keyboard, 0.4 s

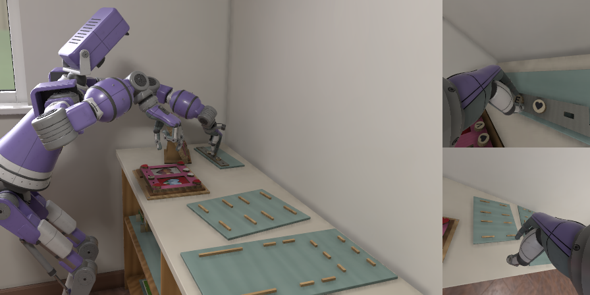R -152 409 1354, 0 100 0, 99 0 -11, 27, tips 15 18 125, 15 76 126, 6 43 74, -10 40 66. L -8 620 1993, -8 100 3, -37 0 -93, 11, tips 15 -28 125, 15 -64 126, 7 -44 71, -10 -40 63. Base. Camera 661, 1 29 96, 100 -4 0

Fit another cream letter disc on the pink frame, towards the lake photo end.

L> a28 r32 s50 e1 x11
